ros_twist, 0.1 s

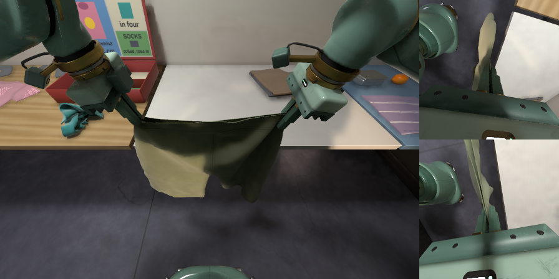R 470 -175 202, 12 17 -98, 99 1 13, 3. L 470 174 216, 12 -18 -98, 99 -1 12, 4. Base. Head 0 50. Camera 209 0 448, 64 0 -77, 0 -100 0

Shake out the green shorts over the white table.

right_twist: {linear: {x: -0.059, y: 0.000, z: 0.410}, angular: {x: 0.00, y: -0.91, z: 0.00}}
right_gripper: {position: 0.003}
left_twist: {linear: {x: -0.059, y: 0.001, z: 0.405}, angular: {x: 0.03, y: -0.92, z: 0.00}}
left_gripper: {position: 0.005}
cmd_vel: {linear: {x: 0.000, y: 0.000}, angular: {z: 0.00}}
head: {pan: 0.00, tilt: 0.00}
